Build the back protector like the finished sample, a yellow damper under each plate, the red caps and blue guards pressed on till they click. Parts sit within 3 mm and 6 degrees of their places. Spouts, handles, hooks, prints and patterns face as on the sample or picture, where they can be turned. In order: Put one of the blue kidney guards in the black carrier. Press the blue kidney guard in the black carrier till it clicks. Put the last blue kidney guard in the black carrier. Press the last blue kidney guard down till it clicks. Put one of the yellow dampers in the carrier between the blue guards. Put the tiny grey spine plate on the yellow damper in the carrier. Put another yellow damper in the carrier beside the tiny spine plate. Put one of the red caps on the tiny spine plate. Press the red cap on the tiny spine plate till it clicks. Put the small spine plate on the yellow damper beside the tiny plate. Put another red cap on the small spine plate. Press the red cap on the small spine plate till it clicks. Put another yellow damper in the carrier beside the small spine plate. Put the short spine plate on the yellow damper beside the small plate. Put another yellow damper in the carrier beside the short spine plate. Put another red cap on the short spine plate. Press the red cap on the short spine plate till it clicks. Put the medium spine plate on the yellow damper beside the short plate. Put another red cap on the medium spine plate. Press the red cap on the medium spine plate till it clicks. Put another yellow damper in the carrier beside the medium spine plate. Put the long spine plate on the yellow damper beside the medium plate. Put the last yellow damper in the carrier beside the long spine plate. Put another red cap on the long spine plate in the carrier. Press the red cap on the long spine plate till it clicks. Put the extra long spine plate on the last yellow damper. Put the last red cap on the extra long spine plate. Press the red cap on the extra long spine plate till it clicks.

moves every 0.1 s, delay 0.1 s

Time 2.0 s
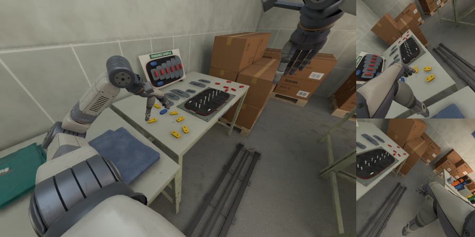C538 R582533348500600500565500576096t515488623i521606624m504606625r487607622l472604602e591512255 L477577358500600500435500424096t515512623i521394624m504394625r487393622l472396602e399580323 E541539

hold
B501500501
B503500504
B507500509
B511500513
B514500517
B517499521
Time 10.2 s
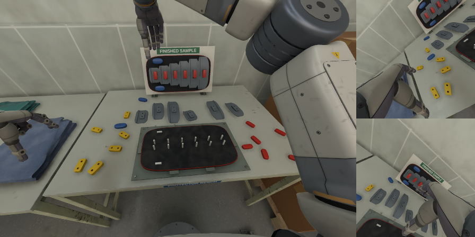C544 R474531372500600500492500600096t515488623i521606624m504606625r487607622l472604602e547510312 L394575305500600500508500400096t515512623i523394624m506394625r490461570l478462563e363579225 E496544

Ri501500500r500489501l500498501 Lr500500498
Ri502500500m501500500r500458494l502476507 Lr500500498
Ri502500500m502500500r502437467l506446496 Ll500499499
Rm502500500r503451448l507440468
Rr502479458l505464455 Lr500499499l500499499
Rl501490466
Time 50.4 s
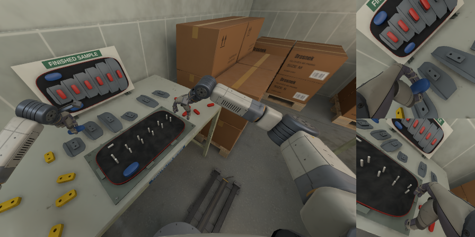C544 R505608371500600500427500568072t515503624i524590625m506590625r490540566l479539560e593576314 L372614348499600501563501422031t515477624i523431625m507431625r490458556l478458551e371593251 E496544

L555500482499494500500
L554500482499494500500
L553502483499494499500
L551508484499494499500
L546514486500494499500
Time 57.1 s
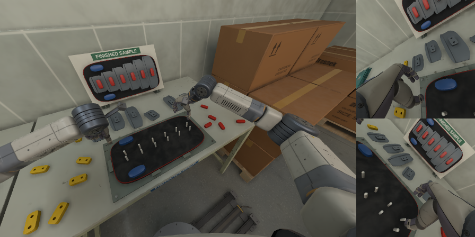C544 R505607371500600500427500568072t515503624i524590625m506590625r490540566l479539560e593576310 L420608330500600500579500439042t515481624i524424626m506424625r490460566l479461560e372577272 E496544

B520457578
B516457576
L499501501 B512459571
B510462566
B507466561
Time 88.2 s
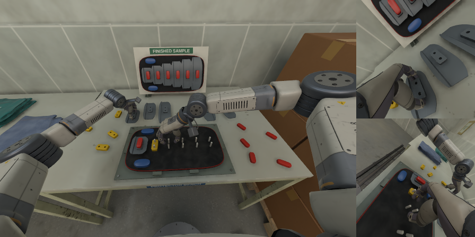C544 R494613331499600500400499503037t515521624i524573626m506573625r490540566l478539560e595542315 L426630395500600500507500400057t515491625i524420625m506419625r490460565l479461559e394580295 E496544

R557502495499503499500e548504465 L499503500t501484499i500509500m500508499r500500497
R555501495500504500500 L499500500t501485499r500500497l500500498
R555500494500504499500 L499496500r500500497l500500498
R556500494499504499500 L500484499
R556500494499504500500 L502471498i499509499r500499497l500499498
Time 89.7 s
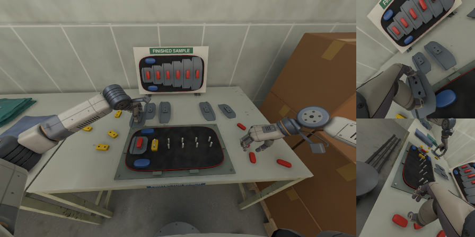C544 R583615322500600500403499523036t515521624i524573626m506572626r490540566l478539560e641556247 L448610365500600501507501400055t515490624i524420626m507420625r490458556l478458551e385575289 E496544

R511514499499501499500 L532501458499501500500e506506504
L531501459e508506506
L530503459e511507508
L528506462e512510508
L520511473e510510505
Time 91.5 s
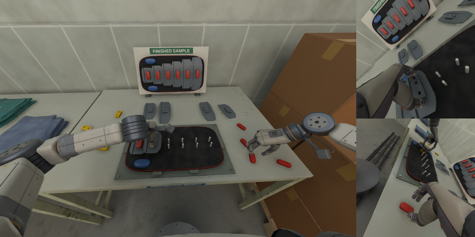C544 R590620321500600500403500525036t515521624i524573626m506572626r490540566l478539560e642557244 L471617336500600500506500400055t515490624i524420626m507420625r490458556l478458551e392583292 E496544

L500505500
L500505500
L500503500
L500502500
hold
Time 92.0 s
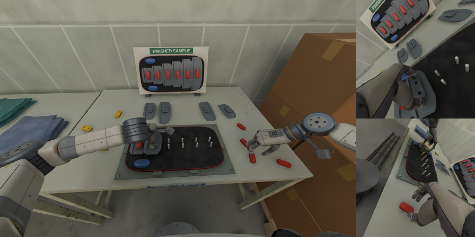C544 R590620321500600500403500525036t515521624i524573626m506572626r490540566l478539560e642557244 L471619336500600500506500400055t515490624i524420626m507420625r490458556l478458551e392584291 E496544

hold
hold
R500513500 L500505500
R499525501 L500509500
R500527501500500501500 L500509500
R500520500t500504500i500494500m500494500 L500506500t501488499i499507499m500505499r500499500
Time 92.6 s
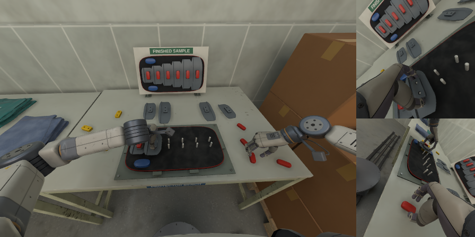C544 R590626322500600500403500525036t515521624i524573626m506572626r490540566l478539560e641556246 L471621336500600500506500400055t515490624i524420626m507420625r490458556l478458551e392585291 E496544

R500513499 L500504500t500496500i500502500m500502500
R500507499t500504500i499494500m500494500 L500500500t500501500i500499500m500499500r500501500
R500503500t500504500i499494500m500494500 L500489500500499499500t500503500i500497500m500497500r500501500
Ri500494500m500494500 L497478502500497499500t500501500i500499500m500499500
Rt500505500i500493500m500494500 L481476506500492500500t500503500i500496500m500497500l500500501
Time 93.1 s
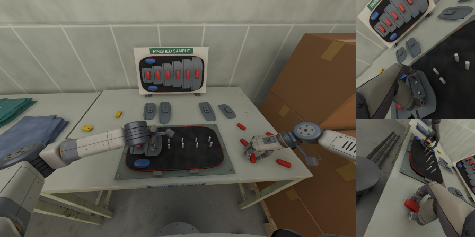C544 R590631322500600500403500525026t515524625i524566626m506565626r490540566l478539560e642556248 L471621336500600500507500400059t515492624i524418626m507418625r490458556l478458551e392585291 E496544

Rt500503500i500493500m500497500 L463482511500487501500t500505500i500492500m500492500r500501504l500501501e481485490
R501501499t500504499i500497499m500498499 L451490515500484500500l501502505e477486483
R501496499t500510498i499496498m500496498r500500499l501500498 L448497517500483500500r500501507l501503505e476490479
R500483500t501515496i499494497m499494497r500500497 L446500517500483500500l501501505e478492478
R496469501500499499500t501516496i499493498m499493497l501501497 L447500516500483500500r500500504l500500504e480492479
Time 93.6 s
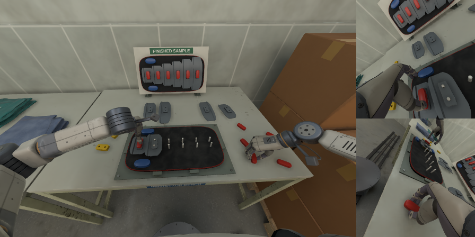C544 R590631321499600500403499525020t515526625i524561626m507561626r490540566l478539559e641556247 L451613341500600500530500404072t515497624i524410626m507410625r490460561l479460555e383579284 E496544

R483463502500497499500t501517496i499492498m500492497r500500497 L446500515500483500500r500500502
R468464504500496500500t501516496r500500497l501501497 L445500516500483500500r500500502
R456475506500496500500r500500497 L445501517500483501500t500499500
R449486507500496500500m499491496r500500497l500500498 L447501516500484501500
R445494507500496500500i498492497r500501497l500500498 L447500516500484500500
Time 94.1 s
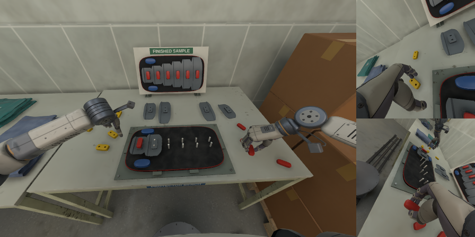C544 R578614323500600500402500521019t515527625i524561626m507561626r490540561l479540555e641555251 L422613350501600500558500418072t515497624i524410626m507410625r490460566l478461559e374575274 E496544

R445498506500497501500e489489544 L447500516500483500500e494493493
R444500506500496501500t502516496r500501498l500501498e485487547 L446500516500483501500e496494496
R445500507500496500500e481487549 L446500516500484501500e498495499
R445501507500496500500e477489549 L447501516500484500500e500498501
R445500507500496501500r500501499l500501499e473490548 L447502516501483500500e502499504
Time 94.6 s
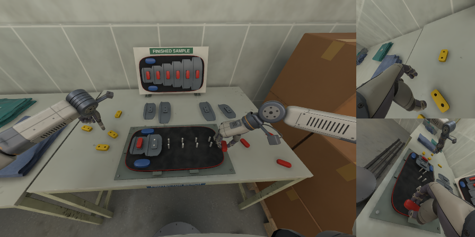C544 R548613326501600500401501513019t515527625i524561626m506560625r490541557l478541552e634549275 L393613358500600499580499439072t515497624i524410626m507410625r490460566l478460559e371572271 E496544

R446500507500497501500e469491546 L448505516501483501500e504499507
R445500506500497501500e463491546 L451510515500484501500
R445500506501496500500r499501499 L464516511500487501500
R444499507501496500500 L478519507500490501500
R445499507500496501500e455495536 L490514503501495500500
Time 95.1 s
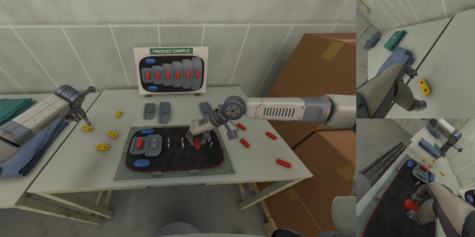C544 R518613330500600500400500506019t515527625i524561626m506560625r490542556l478542551e615544301 L367618365500600499594499465072t515497624i524410626m507410625r490460566l478460559e374573275 E496544

R445500507500496501500e452495533
R446500506501496500500
R446499506501496500500
R445500506500496501500e451502521
R448502507500497501500
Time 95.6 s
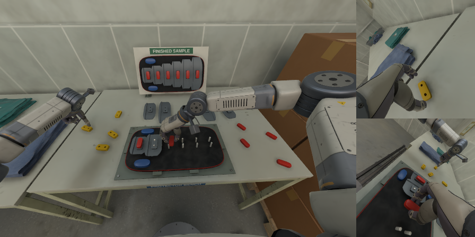C544 R489613333501600500400501498019t515527625i524561626m506560625r489542556l478542551e589543318 L365621366501600500595500469072t515497624i524410626m507410625r490460566l478460559e375574276 E496544

R461507505500498500500
R476511503501498500500
R489508501
hold
R501500500500500501500
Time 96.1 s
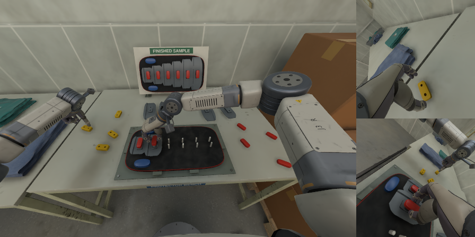C544 R471616335500600500400500494019t515527625i524561626m506560625r489542556l478542551e572546323 L365621366500600500595500469072t515497624i524410626m507410625r490460566l478460559e375574276 E496544

hold
hold
R498500501500498500500
R497501501500496500500
R498503501
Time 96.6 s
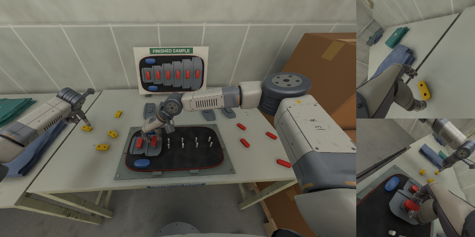C544 R471616335500600500400500493019t515527625i524561626m506560625r489542556l478542551e572547323 L365621366500600500595500469072t515497624i524410626m507410625r490460566l478460559e374574276 E496544

R500504500500499500500
R500505500
R500505500
R500505500
R500505500
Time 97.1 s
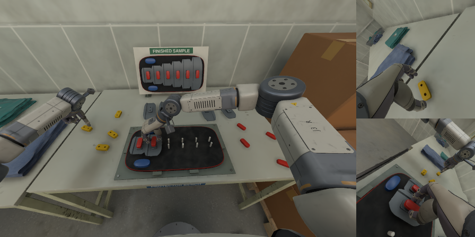C544 R470618335500600500400500490019t515527625i524561626m506560625r489542556l478542551e571549324 L365621366500600500595500469072t515497624i524410626m507410625r490460566l478460559e374574276 E496544

R500504500
hold
hold
R500500500t501512497i499494499m500494498
R500498500t500504499i500498499m500498499
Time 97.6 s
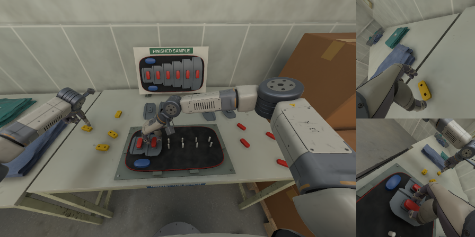C544 R470620335500600500400500490019t515527625i524561626m506560625r489542556l478542551e571550324 L365621366500600500595500469072t515497624i524410626m507410625r490460566l478460559e374574276 E496544

R500496500t500499500i500501500m500501500
R500493500t500497500i500503500m500503500
R502491500t500495500i500505500m500505500e502491499
R504489500t500494500i500508500m500509500r500500503l501498502
R508491501t500499500r500499504l500499503
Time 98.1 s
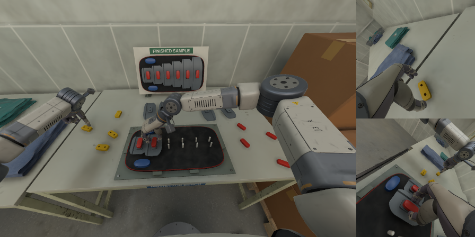C544 R471616335500600500400500490028t515522625i524566626m507565626r489542556l478542551e572548323 L365621366501600500595500469072t515497624i524410626m507410625r490460566l478460559e375574276 E496544

R511495501t500502500m500504500r501498507l501498505
R513500501r500500504l500499504
R511504501r500500503l500500502
R507507500r500500502l500500502
R502510500r500500502
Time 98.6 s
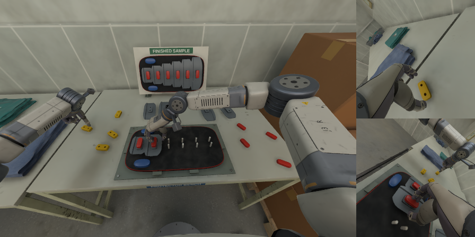C544 R476616336499600500400499491033t515523625i524571626m507571626r490541563l478540557e577547322 L365621366500600500595500469072t515497624i524410626m507410625r490460566l478460559e374574276 E496544

R500512500r500500502l501500502
R501516500
R501521501i500501500r500499501l501500501
R502525501m500502501r500499501
Rm500504502
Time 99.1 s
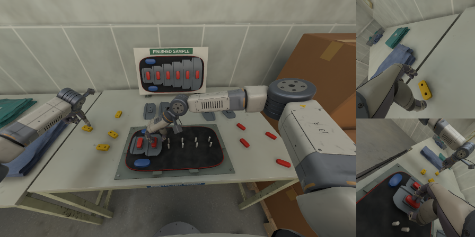C543 R475618337496600501401496490029t515523625i524567624m506567624r490541566l479540559e577550323 L365620367500600501595500469072t515497624i524410626m507410625r490460566l478460559e374574277 E496544

R504524501i500505503m500506503
Ri500506503m500507503
Ri500507503m500508503
Ri500508504m500509504
R505526502i501509504m500510504
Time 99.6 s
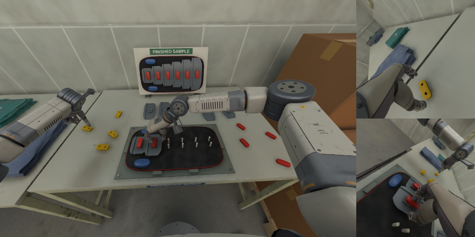C543 R475618337495600500401495491028t515523625i523567623m506566623r490540566l479539559e577551323 L365620367500600501595500469072t515497624i524410626m507410625r490460566l478460559e374574277 E496544

R504529502i501510504m500510504
R504530502i501511503m500511503
Rm501511504e492502502 L499503504499500500500
Ri501512504m501511504
Ri501513504m501511504
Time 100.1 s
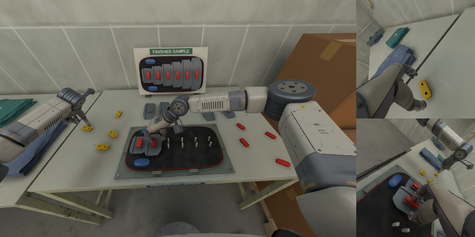C543 R475617337494600500401494491029t515523625i524567624m506568624r490540566l479539559e577551324 L365620367500600501595500469072t515497624i524410626m507410625r490460566l478460559e374574277 E496544

R504528501i501514503m501512504 L498506504
R504518501i501515503 L499516504
R504506502t500496500i500519502m500515503 L499527504
R511495508500505494500t500484500i500532498m500527500 L499528503
R521488515500511496500t500481500i499536495m500531498 L499521502t500494500i500505500m500506500
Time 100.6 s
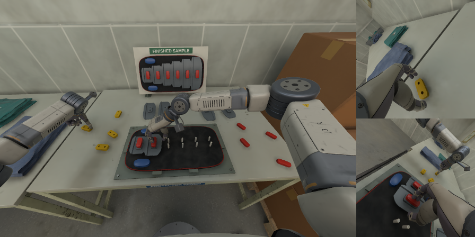C544 R477616336497600500400497491043t515521625i524579627m507577627r490540566l479539559e578549322 L365627366500600500595500469072t515497624i524410626m507410625r490460566l478460559e375576276 E496544

R534487524500515498500i500513497m500521497e525482490 L500513500t500488500i500511500m500512500
R544494528500516499500i500493500m500497499e531487487 L501506499t500488500i500511500m500512500
R547499531500517500500i500487502m500488501 Lt500489500i500511500m500512500
R546501532500518500500 Lt500497500i500500499m499500500
R546501532500518499500m500495500 Lt501491499i499501499m499502499r500500498l501500499
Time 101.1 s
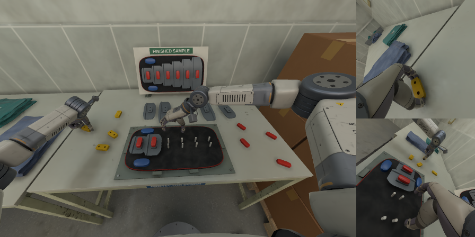C544 R497613350499600500402499519075t515503625i523592625m507594626r490540566l479539559e592543317 L365631367500600500595500469055t515490625i524420626m507419626r490460566l478460559e376578276 E496544

R547501532500517499500i500499500e525497485 Lt501484499i499504500m500504499r500500497l501500497
R547500532500517499500e521495486 L500500500r500500497
R547500532500518500500e520497486 L500495500t501484498i500508500m500508499r500500497l501500498
R546501531500517500500e518500487 L500483500500501500500t501486498i500509499r500500497l500500498
R547500531501517500500e515502489 L503471499500504500500r500500497l500500498
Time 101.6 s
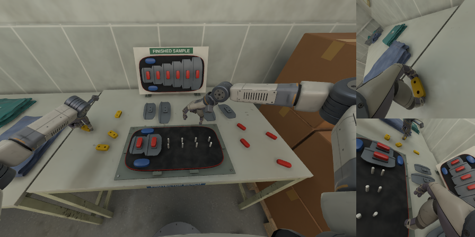C544 R523613367499600499414500550072t515503625i523591625m507591625r490540566l479539559e606542308 L365630366500600500595500469055t515487625i524418626m506418625r490460562l479460556e376578276 E496544

R547500531501517499500e512500490 L515464496500508500500
R547500531500517499500e509499492 L528464493500512500500t501484498r500499497l500499498
R546500531500517500500 L540474490500513500500
R546501531500517500500 L548486488500513500500e496495495
R547501531500517500500 L552495487499514500500t501485498r500499498l500499498e499498499
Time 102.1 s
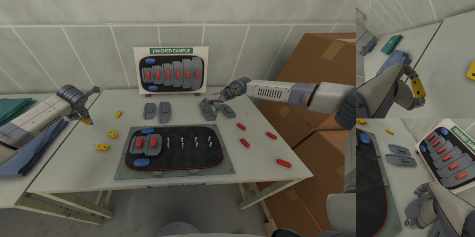C544 R547613384499600500434500575072t515503625i523591625m507591625r490540566l479539559e612543304 L379614363500600500588500452054t515488624i524419625m506418625r490459558l478459553e372573273 E496544

R547501532500518499500 L552498487499514500500e501501501
R546501531501518499500 L552500487500514499500e503504503
R545501531501517500500 L552501487500514499500r499498499e504504505
R546503531500517500500 L552501487500514500500
R544507530500516499500 L553501487499514500500
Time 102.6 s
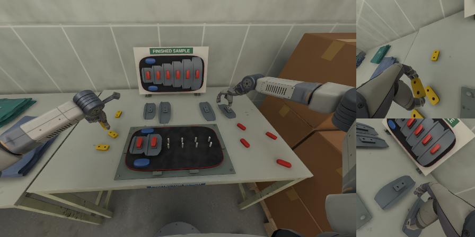C544 R573613401499600500461500592072t515503625i523591625m507591625r490540566l479539559e612545304 L407613356500600500573501431055t515488624i524419625m506419625r490458556l478458551e373573273 E496544

R532513522501514499500 L552501488499513499500
R520517514501511499500 L552501487500513499500
R509512507 L552500486500514500500e514505517
R503504502 L552500487499514500500e516504519
R500501500500500500500 L553500487499514499500e519505520
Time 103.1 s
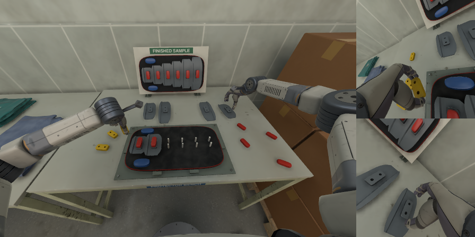C544 R585619410500600500479500598072t515503625i523591625m507591625r490540566l479539559e607550308 L435613349499600500553500415055t515488624i524419625m506419625r490457556l478458551e379577281 E496544

L553500487500514499500e522506521
L552500487500514500500
L552500487500514500500
L552500487500513500500
L552500487500513499500
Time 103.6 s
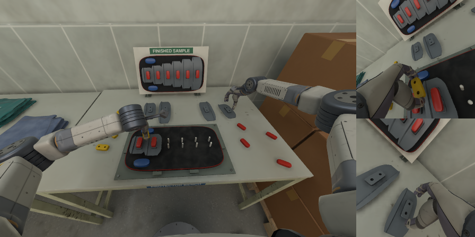C544 R585619410500600500479500598072t515503625i523591625m507591625r490540566l479539559e607550308 L463613342500600500530500405055t515488624i524419625m506419625r490457556l478458551e391580292 E496544

L552500487500514499500e531503520
L548502488500513500500e530501518
L535507491500510500500
L522511495500507500500
L510509497500504499500
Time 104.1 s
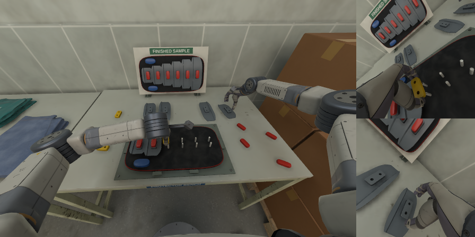C544 R585619410500600500479500598072t515503625i523591625m507591625r490540566l479539559e607550308 L486615337500600500509500400055t515488624i524419625m506419625r490457556l478458551e407583302 E496544

hold
hold
hold
L499501501
L499501502500501501500
L499502502
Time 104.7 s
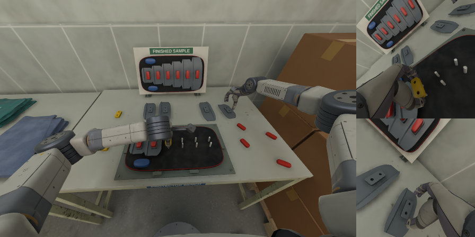C544 R585619410500600500479500598072t515503625i523591625m507591625r490540566l479539559e607550308 L488617336501600500506500400055t515488624i524419625m506419625r490457556l478458551e408585302 E496544

L500503501
L500505500
L500506500
L499506500
L499505500
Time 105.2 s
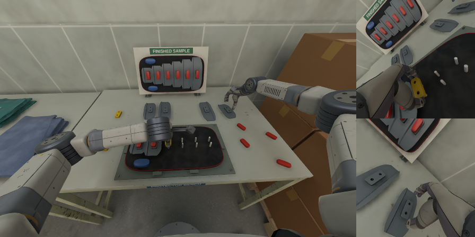C544 R585619410500600500479500598072t515503625i523591625m507591625r490540566l479539559e607550308 L488619337500600500505500400055t515488624i524419625m506419625r490457556l478458551e408585301 E496544

L500503500
hold
hold
hold
R501513500500499500500 L500506500
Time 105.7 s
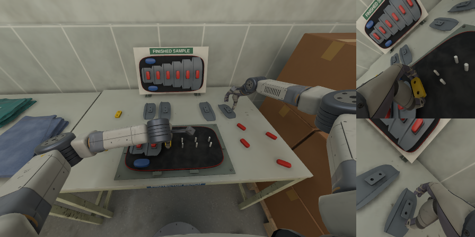C544 R585619410500600500479500598072t515503625i523591625m507591625r490540566l479539559e607550308 L488620337500600500505500400055t515488624i524419625m506419625r490457556l478458551e408586301 E496544

R501525501500498500500 L500513500
R501527501500498500500 L500515500
R499520501t500504500i500494500m500494500e496509503 L500513500
R499513500t500510500i500488500m500488500e497505501 L500509500
R500506500t500510500i500488500m500488500e498503502 L500506500t501488499i499505500m500505499
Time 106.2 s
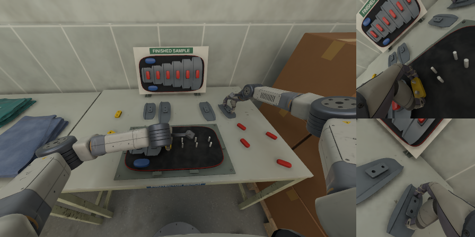C544 R585629410500600500477500597067t515505625i523587625m507587625r490540566l479539559e605555309 L488626337500600500505500400055t515489624i524419625m506419625r490457556l478458551e407588300 E496544

R501503499t500510500i500489500m500489500 L500503500t500496500i500502500m500502500
Rt500501500i500499500m500500499 L500501500t500501500i500499500m500499500
Rt500508499i500499499m500499499r500500498l500500499 L500489500t500503500i500497500m500497500
Rt501514499i500496499m500497499r500500497l500500497 L498476502t500501500i500499500m500499500e499486506
Rm500495499r500500497 L490468508t500502500i500498500m500497500e492480505
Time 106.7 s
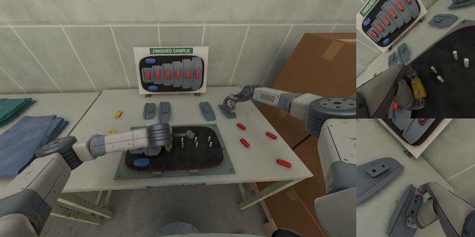C544 R585630410500600500477500597057t515509624i524581625m507581625r490540565l479539559e605556310 L488624337500600500505500400059t515491624i524417625m507416625r490457556l478458551e407589300 E496544

Rt501516499i499491500m499492499r500500497l501500497 L478468516t500506500i500493500m500493500r500501502l500501501e482479499
R500500500r500500497 L466480525r500502506l501502505e472485490
R500495500r500500497l501501498 L457492531499501500500r500501504l500501504e469488484
R500482500r500500497l500500498 L454499533r501503504l500501503e467492480
R497467498 L453500533r500502504l500500502e470491480
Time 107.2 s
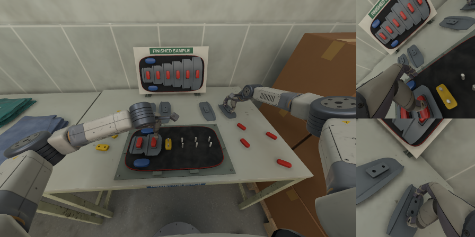C544 R585628409500600500477500597055t515510625i523580626m506580625r490540560l479540554e605556309 L472613348500600499504499400072t515497624i524410626m507410625r490459561l478460555e397580297 E496544

R486459490500501500500t500516498r500501497l500500498 L453500532
R474461481500502500500 L453500532501500500500r500500502l501500502
R464472473500503500500 L454500532501501500500r500499502
R458484468r500501499l500501499e509480489 L454500532l500500502
R455493466499502500500 L453500534l500500502
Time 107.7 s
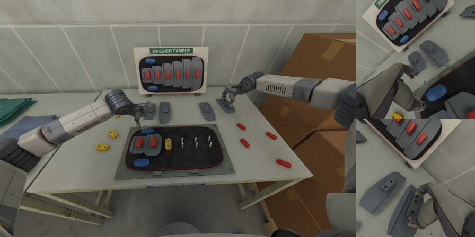C544 R573611401500600501480499598055t515510624i523580626m506580625r490541557l479540552e610542305 L447613365500600500503500400072t515497624i524410625m507410625r490460565l479460558e385576288 E496544

R454498466499503501500 L453500534
R454500466t501515499m501493499r499501499l500501499e500496499 L455500532500501500500
R453500466500502500500e498501502 L454500532
R453500466500503500500e493499506 L453500533
R454500467e488495509 L455501532501500500500
